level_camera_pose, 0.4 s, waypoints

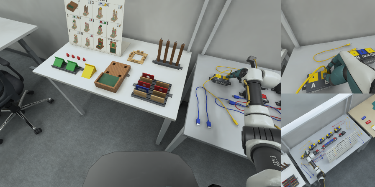R 545 560 525, -39 80 45, 78 3 63, 0, tips 16 35 124, 16 56 126, 7 45 63, -10 43 56, -22 42 51. Base. Head -1 51. Camera 1395, 0 82 57, 100 0 0
R636640381461580545578503563000t500500500i500500500m500500500r500500500l500500500 B500500500 E500500

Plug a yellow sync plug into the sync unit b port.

R636642381470580551588503547000t502517494i503484494m500499501r499500500l501499501
